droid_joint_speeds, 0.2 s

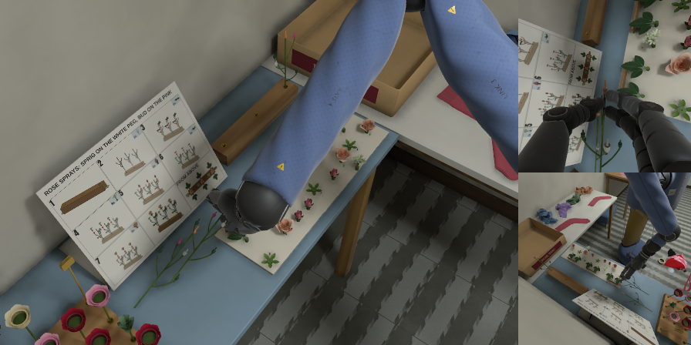R joints -24 126 -3 121 -68 -19 8, 551 -756 138, 10 -60 -79, -56 63 -54, 0, tips 0 -12 176, 15 10 178, -15 10 179. Torso joints 623. Base. Camera 730 -61 1183, -22 -58 -78, -94 35 0

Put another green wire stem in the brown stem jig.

[0.47, 0.08, -0.53, 0.00, 0.13, 0.09, -0.58, 1.00, 0.000, 0.000, 0.000, 0.000, 0.000, 0.000, 0.000, 0.000, 0.000, 0.005, 0.000, 0.000, 0.00]
